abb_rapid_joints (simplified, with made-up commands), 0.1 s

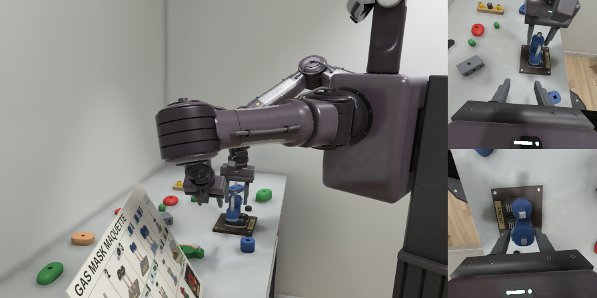R joints 109 4 -129 87 -53 20 -129, 499 -19 84, 1 0 -100, 85 52 1, 53. L joints 91 77 -109 124 -34 2 -107, 450 159 136, 33 -58 -74, -86 -50 1, 51. Torso joints 713. Base. Camera -265 904 536, 65 -73 -22, -74 -67 3
T_ROB_R: MoveAbsJ [108.7,4.5,-129.4,86.9,-52.8,19.6,-128.6], v10, fine, tool0;
T_ROB_R: g_MoveTo 52.7;
T_ROB_L: MoveAbsJ [90.6,77.0,-109.1,124.5,-34.1,1.5,-106.9], v10, fine, tool0;
T_ROB_L: g_MoveTo 51.0;
Set_torso [713.5];
Set_base [0.0,0.0,0.0];

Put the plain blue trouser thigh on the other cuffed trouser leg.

T_ROB_R: MoveAbsJ [109.5,5.0,-129.2,87.3,-53.1,20.2,-128.8], v40, fine, tool0;
T_ROB_L: MoveAbsJ [90.4,77.1,-109.1,126.0,-34.5,-1.0,-105.1], v60, fine, tool0;
Set_base [0.1,0.0,0.0];
